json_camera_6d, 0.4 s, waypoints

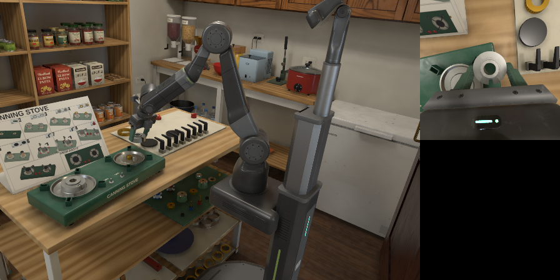R -317 -17 1424, -34 73 59, 63 -29 72, 67. Base. Camera 732, 7 -91 -42
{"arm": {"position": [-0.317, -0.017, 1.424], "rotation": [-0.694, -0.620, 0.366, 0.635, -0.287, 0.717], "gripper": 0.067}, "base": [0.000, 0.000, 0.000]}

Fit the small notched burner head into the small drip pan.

{"arm": {"position": [-0.333, 0.022, 1.342], "rotation": [-0.756, -0.588, 0.289, 0.544, -0.318, 0.776], "gripper": 0.057}, "base": [0.000, 0.000, 0.000]}
